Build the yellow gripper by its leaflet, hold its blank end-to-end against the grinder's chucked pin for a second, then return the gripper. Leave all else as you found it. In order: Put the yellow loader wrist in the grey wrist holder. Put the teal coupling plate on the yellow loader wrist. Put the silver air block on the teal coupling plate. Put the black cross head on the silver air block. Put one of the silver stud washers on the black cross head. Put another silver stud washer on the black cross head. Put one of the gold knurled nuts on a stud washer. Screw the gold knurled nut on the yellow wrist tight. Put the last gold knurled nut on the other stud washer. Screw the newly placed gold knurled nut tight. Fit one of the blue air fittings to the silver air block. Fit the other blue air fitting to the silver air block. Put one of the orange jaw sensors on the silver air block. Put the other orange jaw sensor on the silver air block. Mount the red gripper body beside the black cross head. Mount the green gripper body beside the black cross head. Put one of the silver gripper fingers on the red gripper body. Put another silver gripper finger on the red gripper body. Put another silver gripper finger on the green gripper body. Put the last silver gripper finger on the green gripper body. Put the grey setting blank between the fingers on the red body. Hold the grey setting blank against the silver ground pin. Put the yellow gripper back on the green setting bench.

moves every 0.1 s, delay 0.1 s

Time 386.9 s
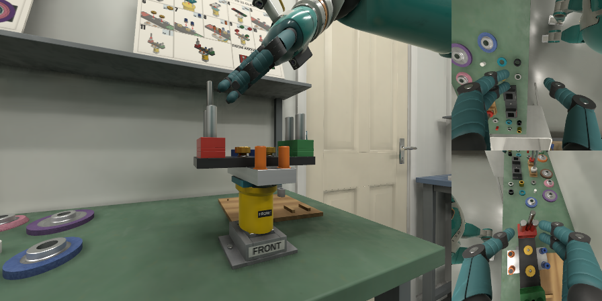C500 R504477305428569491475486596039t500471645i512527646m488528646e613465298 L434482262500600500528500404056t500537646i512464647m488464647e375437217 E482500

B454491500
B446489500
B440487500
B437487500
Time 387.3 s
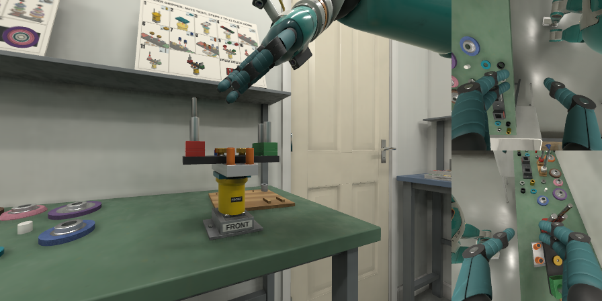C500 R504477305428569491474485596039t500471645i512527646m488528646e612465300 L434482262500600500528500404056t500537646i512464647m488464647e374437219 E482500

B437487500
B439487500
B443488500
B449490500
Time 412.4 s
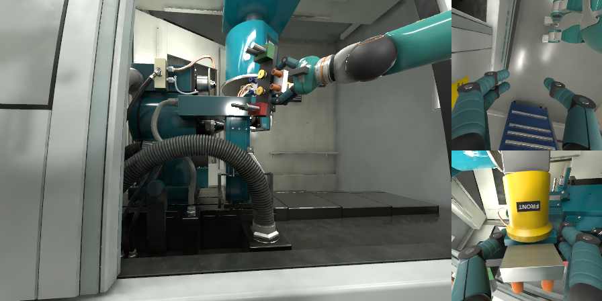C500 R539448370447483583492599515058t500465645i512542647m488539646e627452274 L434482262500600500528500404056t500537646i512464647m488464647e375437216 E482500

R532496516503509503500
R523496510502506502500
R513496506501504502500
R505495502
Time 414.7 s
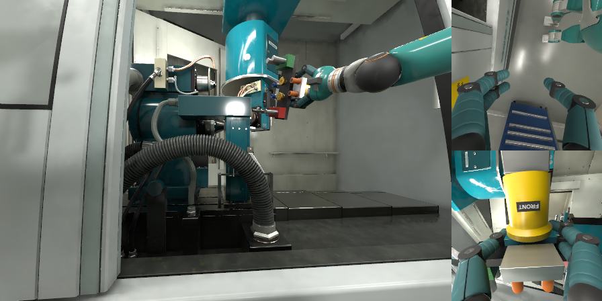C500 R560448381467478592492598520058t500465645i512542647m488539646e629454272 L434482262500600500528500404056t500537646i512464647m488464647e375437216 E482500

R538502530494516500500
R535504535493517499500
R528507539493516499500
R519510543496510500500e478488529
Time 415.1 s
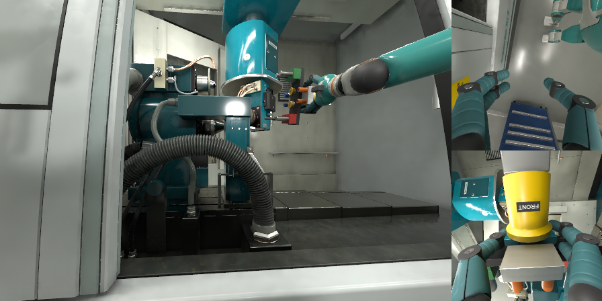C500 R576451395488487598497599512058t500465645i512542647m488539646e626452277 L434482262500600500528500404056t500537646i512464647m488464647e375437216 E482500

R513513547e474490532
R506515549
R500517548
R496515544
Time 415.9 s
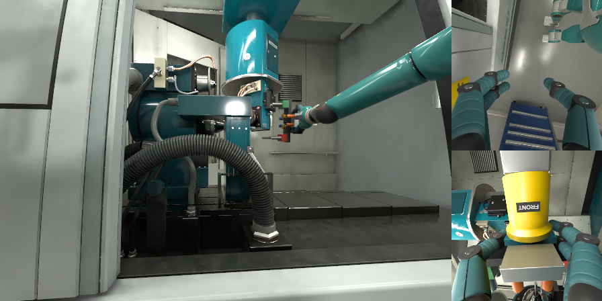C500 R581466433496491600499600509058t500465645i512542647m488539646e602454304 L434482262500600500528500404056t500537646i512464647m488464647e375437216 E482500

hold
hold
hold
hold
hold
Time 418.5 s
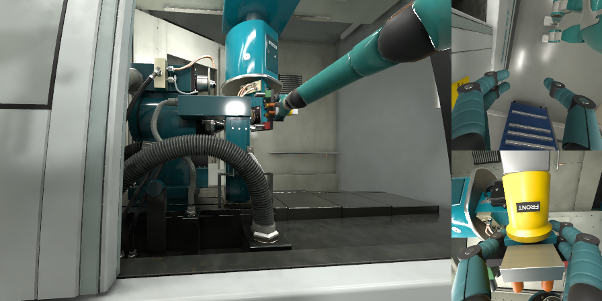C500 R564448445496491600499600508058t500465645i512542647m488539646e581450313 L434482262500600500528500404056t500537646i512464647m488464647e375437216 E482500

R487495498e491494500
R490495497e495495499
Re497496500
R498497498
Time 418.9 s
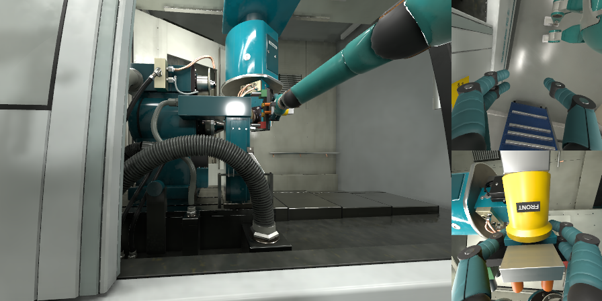C500 R559448445496492600499600508058t500465645i512542647m488539646e578448313 L434483262500600500528500404056t500537646i512464647m488464647e375437216 E482500

hold
hold
hold
hold
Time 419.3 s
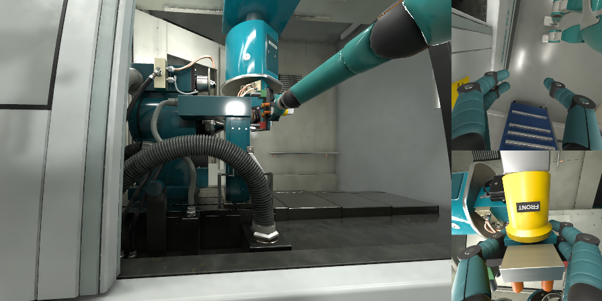C500 R559448445496492600499600508058t500465645i512542647m488539646e577448313 L434483262500600500528500404056t500537646i512464647m488464647e375437216 E482500

R499495498
R498495497
R497495497
R498495497
R497495498
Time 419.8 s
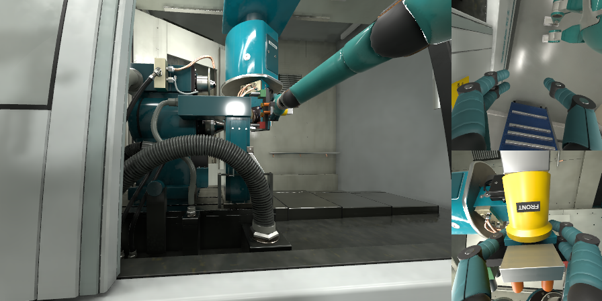C500 R559448444496492600499600508058t500465645i512542647m488539646e577447313 L434483262500600500528500404056t500537646i512464647m488464647e375437216 E482500

R497495498
R497495498
R498495498
R497496498
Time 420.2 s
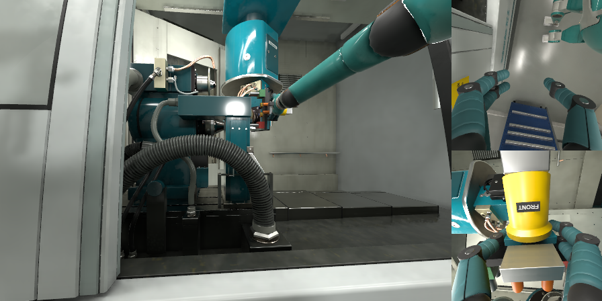C500 R558448444496492600499600508058t500465645i512542647m488539646e577447313 L434483262500600500528500404056t500537646i512464647m488464647e375437216 E482500

R497496498
R497496498
R497495498
R497495498500499501500
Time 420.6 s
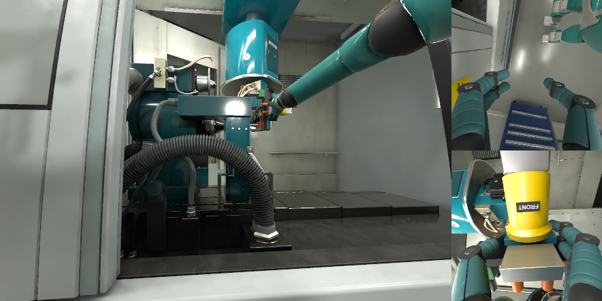C500 R557448444496491600499600509058t500465645i512542647m488539646e577447313 L434483262500600500528500404056t500537646i512464647m488464647e375437216 E482500

R496495498
R499496498500500501500
hold
R499496498
hold
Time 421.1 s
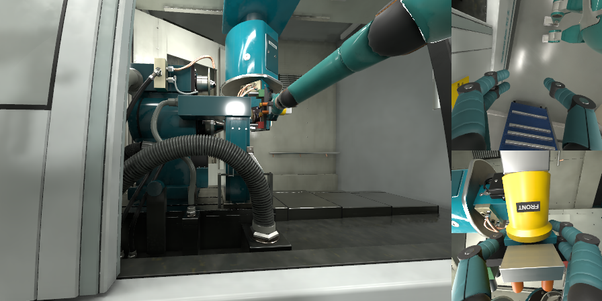C500 R557448444496492600499600508058t500465645i512542647m488539646e576447313 L434483262500600500528500404056t500537646i512464647m488464647e375437216 E482500

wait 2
R499497498
R499498497
hold
R498496498501499501500
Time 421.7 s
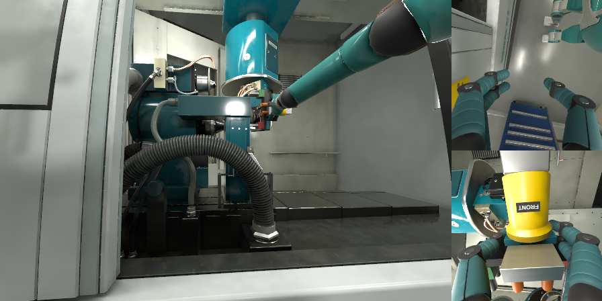C500 R557448444496492600499600508058t500465645i512542647m488539646e577447313 L434483262500600500528500404056t500537646i512464647m488464647e375437216 E482500

hold
hold
hold
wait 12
R504495498
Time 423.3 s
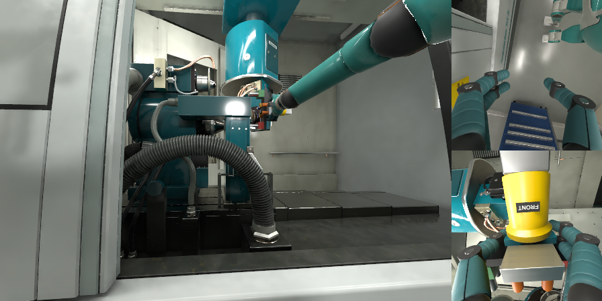C500 R557448444495491599499600509058t500465645i512542647m488539646e577447313 L434483262500600500528500404056t500537646i512464647m488464647e375437216 E482500

R509495499
R516495499
R520495499
R524495498
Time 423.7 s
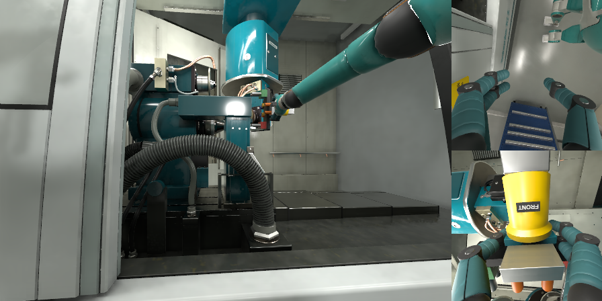C500 R561448444495491599499600509058t500465645i512542647m488539646e579448313 L434483262500600500528500404056t500537646i512464647m488464647e375437216 E482500

R527494497500500501500
R534492490
R539491481
R528491467
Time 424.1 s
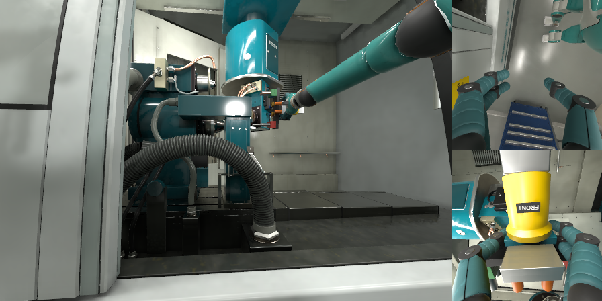C500 R574447442495491599499600509058t500465645i512542647m488539646e587449310 L434483262500600500528500404056t500537646i512464647m488464647e376437216 E482500

R511493456
R499495449
R496496445
R496497444e541506462
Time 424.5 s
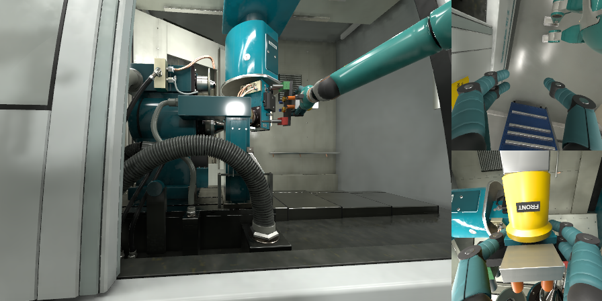C500 R580446423495491600499600509058t500465645i512542647m488539646e605443297 L434483262500600500528500404056t500537646i512464647m488464647e375437216 E482500

R496496444e538515464
R492495444
R484494445
R474495449500496500500
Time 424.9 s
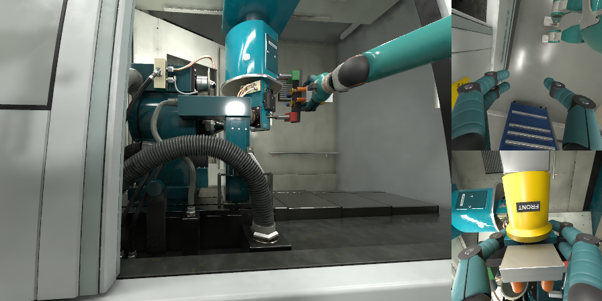C500 R578446396496492600498600508058t500465645i512542647m488539646e624450278 L434483262500600500528500404056t500537646i512464647m488464647e375437216 E482500

R466496454499492500500
R458497462499489500500
R452496470499487499500
R447497475499486499500
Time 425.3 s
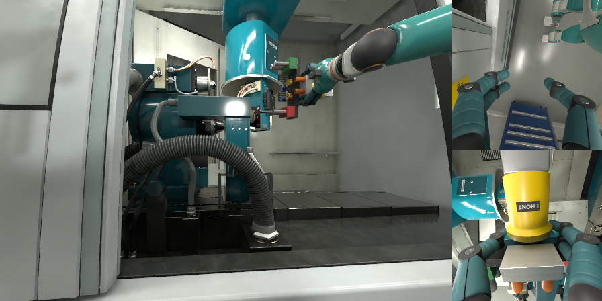C500 R564447381485493599498600507058t500465645i512542647m488539646e628453273 L434483262500600500528500404056t500537646i512464647m488464647e375437216 E482500

R445498479498486500500
R445499481498487500500
R447498481499488500500
R448498481498487500500
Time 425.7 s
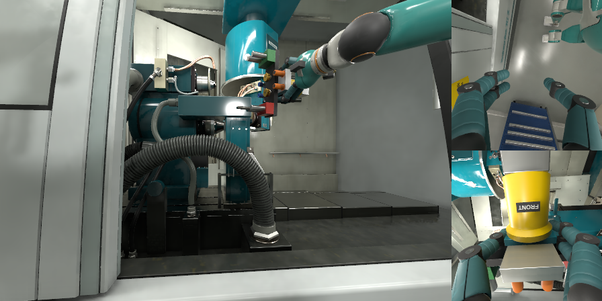C500 R538448372464496593499600503058t500465645i512542647m488539646e623448279 L434483262500600500528500404056t500537646i512464647m488464647e375437216 E482500

R449497481498487500500
R452498482498489500500e483485516
R457498484499490500500e482485514
R469497488499493500500
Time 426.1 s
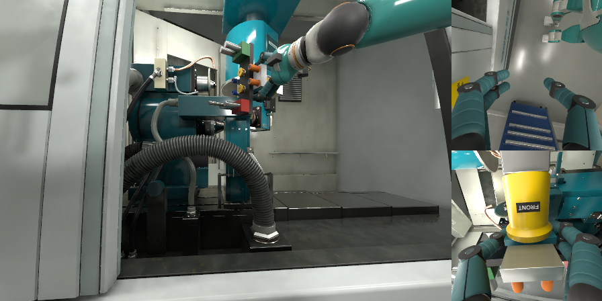C500 R520448365451499587499600500058t500465645i512542647m488539646e618444284 L434483262500600500528500404056t500537646i512464647m488464647e376437216 E482500

R481497492499495501500
R491495496
hold
hold
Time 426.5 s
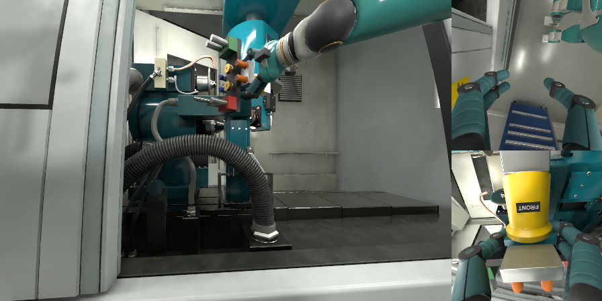C500 R512448362445500584499600500058t500465645i512542647m488539646e614441288 L434482262500600500528500404056t500537646i512464647m488464647e375437216 E482500

hold
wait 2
R500497499499500500500
R501498499
hold
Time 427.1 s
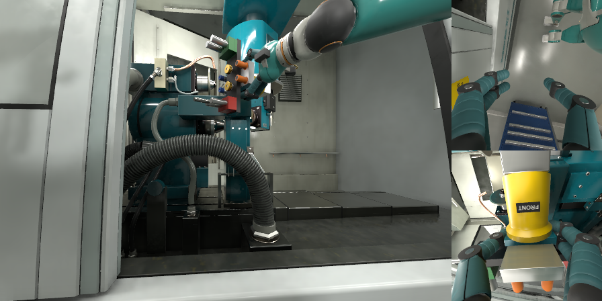C500 R512448362445500584500600499058t500465645i512542647m488539646e614441288 L434482262500600500528500404056t500537646i512464647m488464647e375437216 E482500

hold
hold
B499500499
B494500497
B484500494
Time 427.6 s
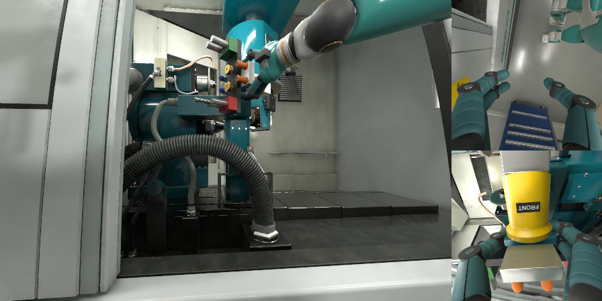C500 R512448362445501584500600499058t500465645i512542647m488539646e614441288 L434482262500600500528500404056t500537646i512464647m488464647e375437216 E482500

B474500491
B464500487
B455501483
B448501480
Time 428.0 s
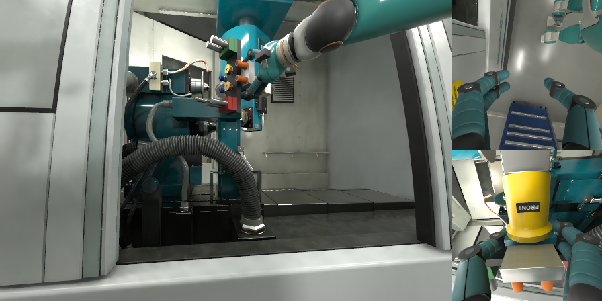C500 R512448363445501584500600499058t500465645i512542647m488539646e614441287 L434482262500600500528500404056t500537646i512464647m488464647e376437216 E482500

B442501479
B438501477
B434502475
B432502474
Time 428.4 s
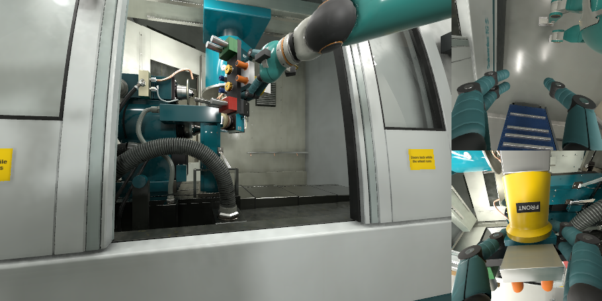C500 R512448362445500584500600499058t500465645i512542647m488539646e612441292 L434482262500600500528500404056t500537646i512464647m488464647e374437218 E482500

B432502474
B433501475
B434501476
B438501477
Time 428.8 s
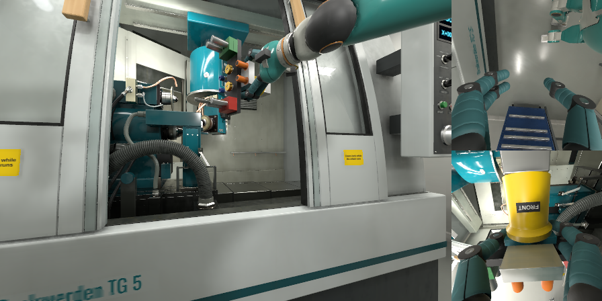C500 R512448362445500584500600499058t500465645i512542647m488539646e612441292 L434482262500600500528500404056t500537646i512464647m488464647e374437218 E482500

B444502478
B451501481
R498498502 B458501484
B467500488
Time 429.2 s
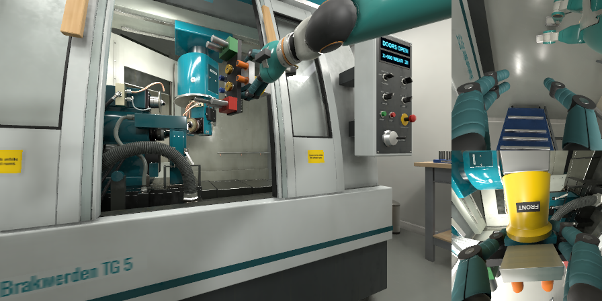C500 R512448362445500584500600499058t500465645i512542647m488539646e613441291 L434482262500600500528500404056t500537646i512464647m488464647e375437218 E482500

B476500491
B486500495
B495500497
B501499492
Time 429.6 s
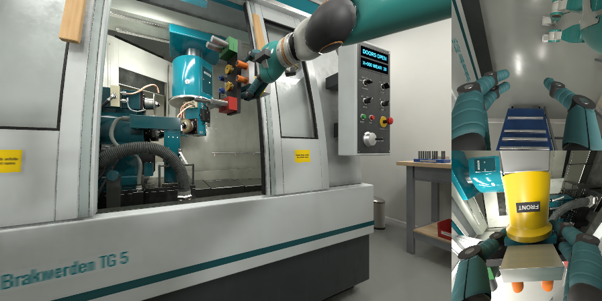C500 R512448362445500584500600499058t500465645i512542647m488539646e614441288 L434482262500600500528500404056t500537646i512464647m488464647e375437217 E482500

B503496482
B504493470
B505491460
B506489450
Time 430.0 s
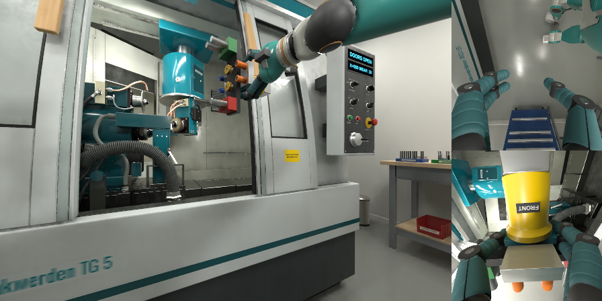C500 R512448363445500584500600499058t500465645i512542647m488539646e614441288 L434482262500600500528500404056t500537646i512464647m488464647e375437216 E482500

B507488441
B508486434
B508485429
B509484425
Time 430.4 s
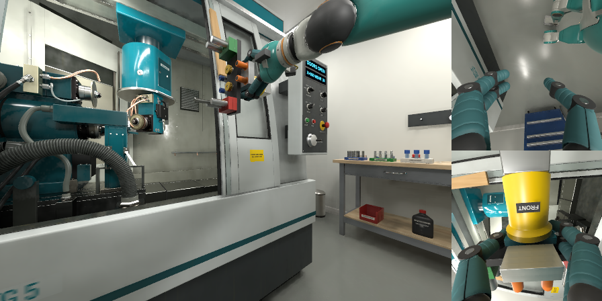C500 R512448363445500584500600499058t500465645i512542647m488539646e611441290 L434482262500600500528500404056t500537646i512464647m488464647e375437212 E482500

B509483422
B509483421
B509483422
B509484425
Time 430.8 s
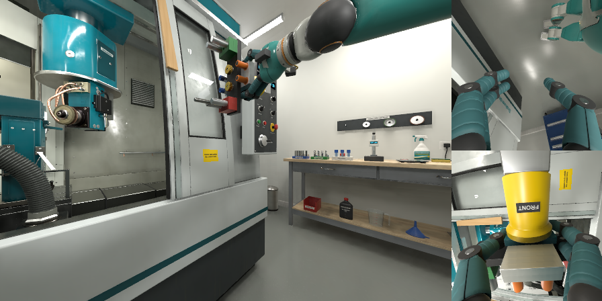C500 R512448363445500584500600499058t500465645i512542647m488539646e614441287 L434482262500600500528500404056t500537646i512464647m488464647e375437216 E482500

B509485429
B508486435
B507488442
B506490451
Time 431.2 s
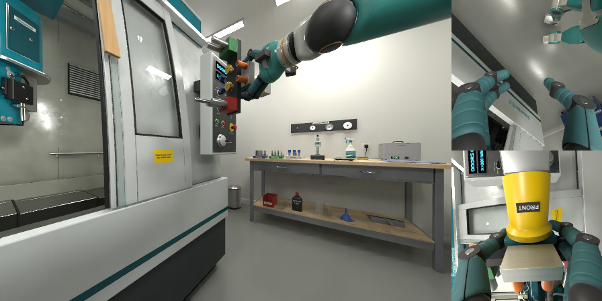C500 R512448363445500584500600499058t500465645i512542647m488539646e611441289 L434482262500600500528500404056t500537646i512464647m488464647e375437213 E482500

B505492461
B504494471
B503496482
Rt500524495i500468493m500468490 B501498492
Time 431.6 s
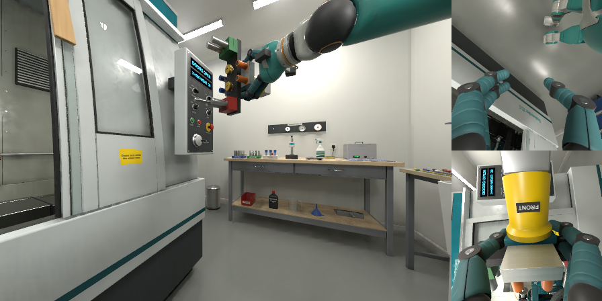C500 R512448363445500584500600499058t500465645i512542647m488539646e614441287 L434482262500600500528500404056t500537646i512464647m488464647e375437216 E482500

B501499493
B502497484
B504494472
B505491460
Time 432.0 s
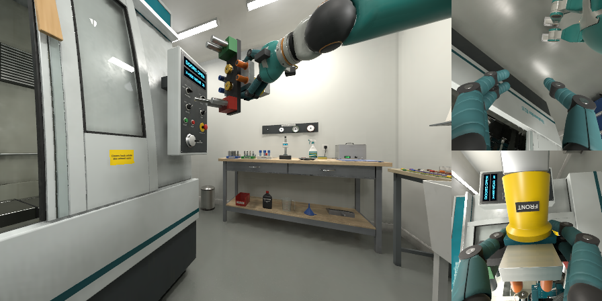C500 R512448362445500584500600500058t500465646i512542647m488539646e613441289 L434482262500600500528500404056t500537646i512464647m488464647e376437215 E482500

B506489450
B507488442
B508487435
B509485429
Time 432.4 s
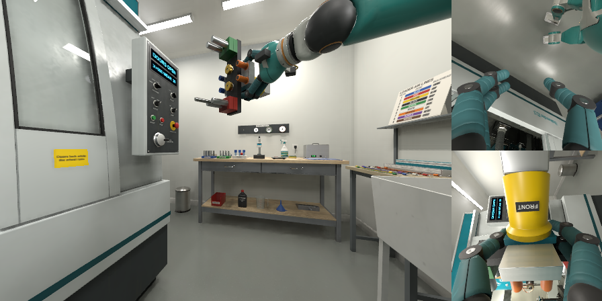C500 R512448363445500584500600499058t500465646i512542647m488539646e611441289 L434482262500600500528500404056t500537646i512464647m488464647e375437212 E482500

B509484424
B509483422
B509483421
B509483422
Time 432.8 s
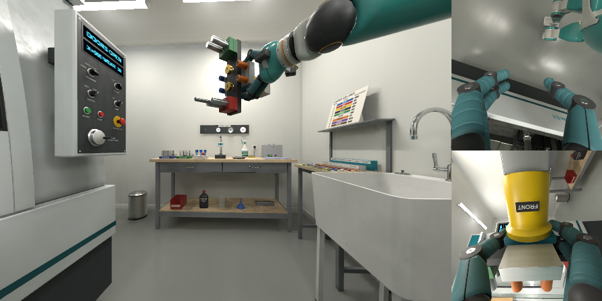C500 R512448363445500584500600499058t500465646i512542647m488539646e614441287 L434482262500600500528500404056t500537646i512464647m488464647e375437216 E482500

B509484424
B509485428
B508486434
B507488441
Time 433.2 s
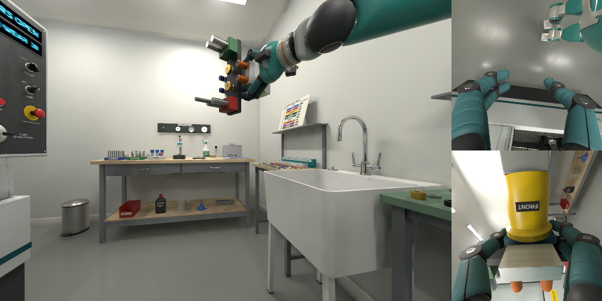C500 R512448363445500584500600499058t500465646i512542647m488539646e611441289 L434482262500600500528500404056t500537646i512464647m488464647e375437212 E482500

B506490450
B505492460
B504494470
B503496481
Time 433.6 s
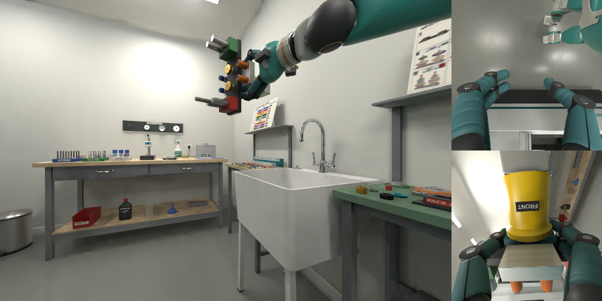C500 R512448363445500584500600499058t500465646i512542647m488539646e613441288 L434482262500600500528500404056t500537646i512464647m488464647e375437214 E482500

B501498491
B501499493
B502497486
B503494474
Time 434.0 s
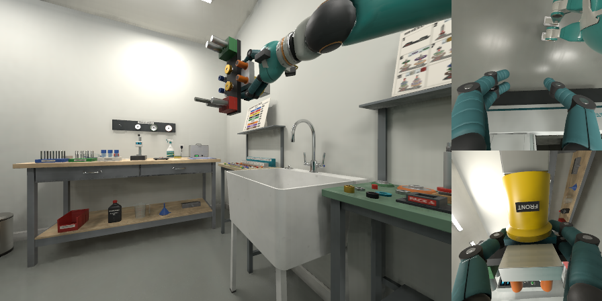C500 R512448362445500583500600499058t500465646i512542647m488539646e613441288 L434482262500600500528500404056t500537646i512464647m488464647e375437216 E482500

B505492462
Rt500525494 B506490452
B507488443
B508487436
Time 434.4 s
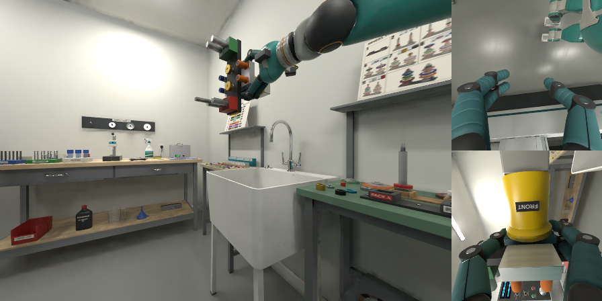C500 R512448363445500584500600499058t500465646i512542647m488539646e611441289 L434482262500600500528500404056t500537646i512464647m488464647e375437213 E482500

B509486430
B509485425
B509484422
B509483420
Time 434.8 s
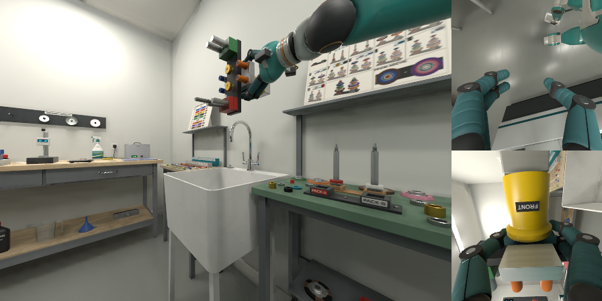C500 R512448363445500584500600499058t500465646i512542647m488539646e611441290 L434482262500600500528500404056t500537646i512464647m488464647e375437211 E482500

B510483421
B510484423
B509485426
B508486432
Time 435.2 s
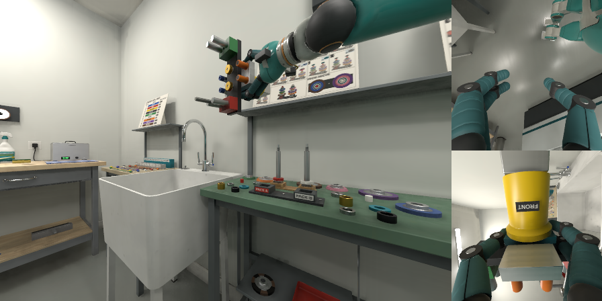C500 R512448363445500584500600499058t500465646i512542647m488539646e611441289 L434482262500600500528500404056t500537646i512464647m488464647e375437211 E482500

B507487439
B506489446
B506491455
B505493465
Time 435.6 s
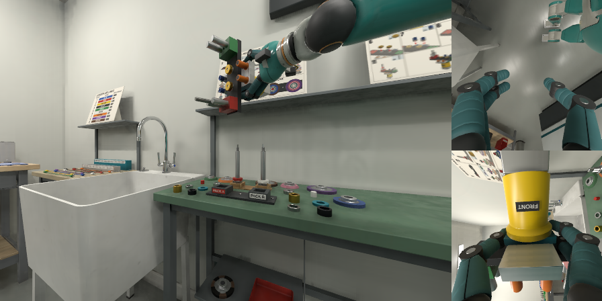C500 R512448363445500584500600499058t500465646i512542647m488539646e612441289 L434482262500600500528500404056t500537646i512464647m488464647e375437213 E482500

B503495476
B501498487
B501499494
B501498491
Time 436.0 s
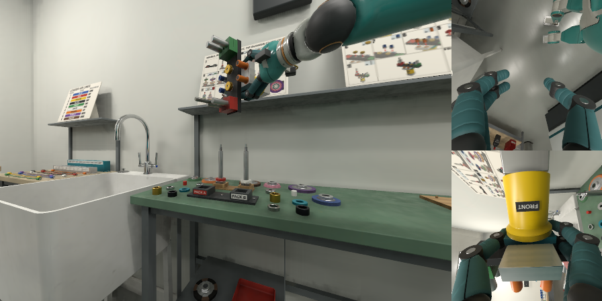C500 R512448363445500584500600499058t500465646i512542647m488539646e613441288 L434482262500600500528500404056t500537646i512464647m488464647e375437216 E482500

B503496480
B504494467
B506491456
B507489447
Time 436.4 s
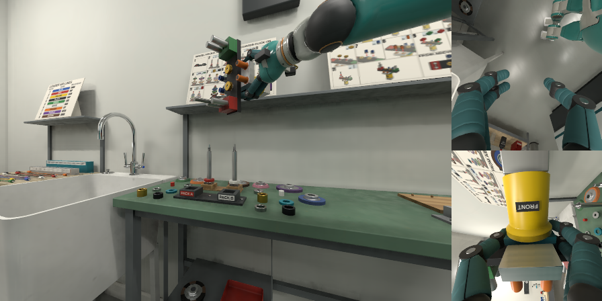C500 R512448363445500584500600499058t500465646i512542647m488539646e612441289 L434482262500600500528500404056t500537646i512464647m488464647e375437213 E482500

B507487440
B508486433
B508485428
B509484424
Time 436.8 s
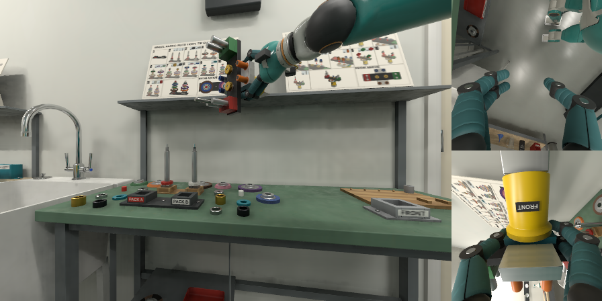C500 R512448363445500584500600499058t500465646i512542647m488539646e611441290 L434482262500600500528500404056t500537646i512464647m488464647e375437212 E482500

B509484422
B509484420
B509484421
B509484424
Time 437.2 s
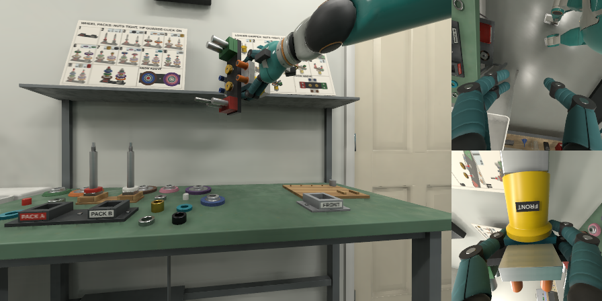C500 R512448363445500584500600499058t500465646i512542647m488539646e611441290 L434482262500600500528500404056t500537646i512464647m488464647e375437211 E482500

B509485429
B508486435
B507488441
B506490450
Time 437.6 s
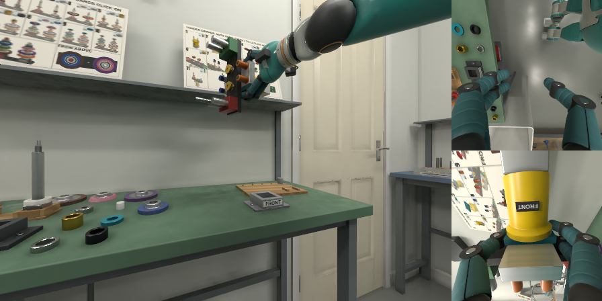C500 R512448363445500584500600499058t500465646i512542647m488539646e611441289 L434482262500600500528500404056t500537646i512464647m488464647e375437213 E482500

B505492459
B504494469
B502496480
hold
